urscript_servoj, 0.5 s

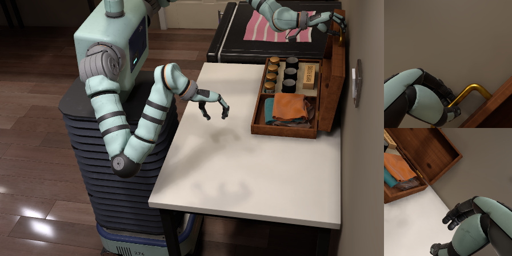R joints 26 44 3 143 86 -127 78, 421 -249 192, 18 3 -98, 97 14 18, 35, tips 12 16 104, 18 63 105, 3 63 105. L joints 108 38 -112 64 18 -48 136, 790 120 292, 78 -2 -62, -62 1 -79, 6, tips 13 -30 104, 18 -48 104, 3 -49 104. Torso joints 242. Base. Camera 692 -1387 1087, -23 75 -62, 97 22 -10
servoj([0.4464, 0.7627, 0.0547, 2.4984, 1.5023, -2.2233, 1.3679]) # right
rq_move(145) # right
set_thumb([0.012, 0.016, 0.104]) # right
set_index([0.018, 0.063, 0.105]) # right
set_middle([0.003, 0.063, 0.105]) # right
servoj([1.8825, 0.6545, -1.9489, 1.1147, 0.3183, -0.8437, 2.3695]) # left
rq_move(237) # left
set_thumb([0.013, -0.030, 0.104]) # left
set_index([0.018, -0.048, 0.104]) # left
set_middle([0.003, -0.049, 0.104]) # left
set_torso([0.242])
set_base([0.000, 0.000, 0.0000])

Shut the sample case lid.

servoj([0.4452, 0.7637, 0.0555, 2.5014, 1.5037, -2.2240, 1.3701]) # right
set_thumb([0.012, 0.015, 0.104]) # right
set_middle([0.003, 0.062, 0.105]) # right
servoj([1.8894, 0.6973, -1.9322, 1.2078, 0.3208, -0.9111, 2.3837]) # left
rq_move(255) # left
set_thumb([0.014, -0.043, 0.099]) # left
set_index([0.018, -0.042, 0.102]) # left
set_middle([0.003, -0.047, 0.103]) # left
set_base([0.000, 0.000, 0.0001])
